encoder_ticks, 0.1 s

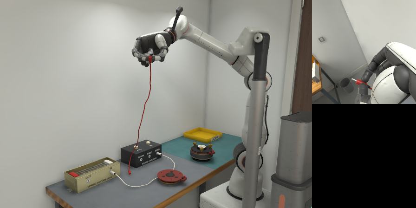R joints -44 -9 71 20 93 -10, 199 466 1446, -64 48 -60, 60 80 -1, 0, tips 25 52 155, 26 77 157, 9 64 89, -15 61 79, -32 60 72. Torso joints 415. Camera -605 1065 1489, 77 -60 -20, -62 -79 1
1544,1944,2857,2273,3108,1938,0,25,52,155,26,77,157,9,64,89,-15,61,79,-32,60,72,415

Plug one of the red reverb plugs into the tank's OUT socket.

1448,1925,2888,2275,3006,2036,0,25,60,150,28,69,153,9,64,89,-14,60,80,-31,60,72,415
